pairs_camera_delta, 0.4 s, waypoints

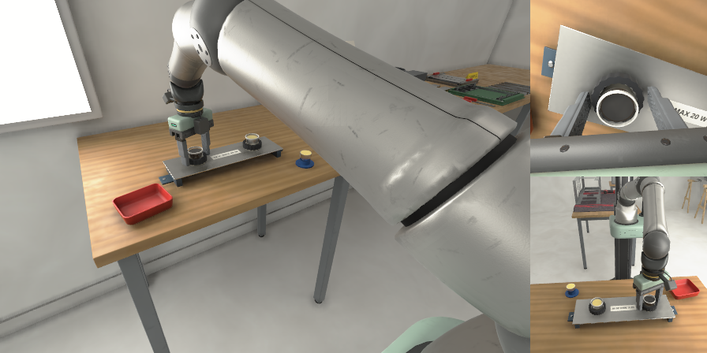R -190 -58 748, -2 85 53, 55 -43 71, 67. Base. Camera 401, 2 -85 -53

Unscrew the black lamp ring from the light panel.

position x=+0 y=+1 z=+0 rotation rx=+0.0 ry=-0.2 rz=-0.1 grip=-35 | base forward=+0 left=+0 turn_left=+0.0
